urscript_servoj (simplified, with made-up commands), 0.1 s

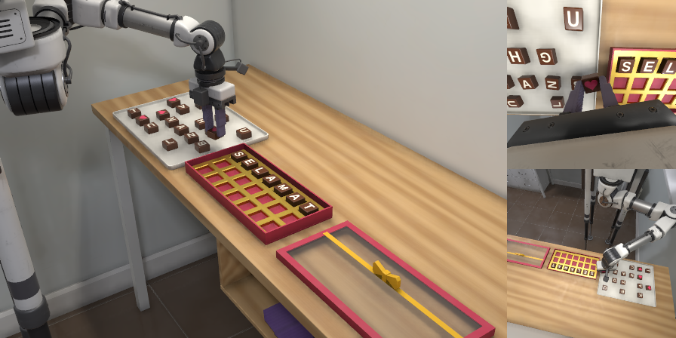R joints -72 99 97 124 -94 -79 -66, 635 78 67, 1 0 -100, 27 -96 0, 29. Torso joints 603. Base. Camera 62 -1114 706, 43 76 -50, 86 -51 -4
servoj([-1.2635, 1.7326, 1.6947, 2.1589, -1.6350, -1.3725, -1.1511])
rq_move(187)
set_torso([0.603])
set_base([0.000, 0.000, 0.0000])

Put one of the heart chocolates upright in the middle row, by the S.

servoj([-1.1740, 1.7268, 1.6996, 2.2280, -1.6124, -1.3682, -1.1271])
rq_move(192)
set_torso([0.602])
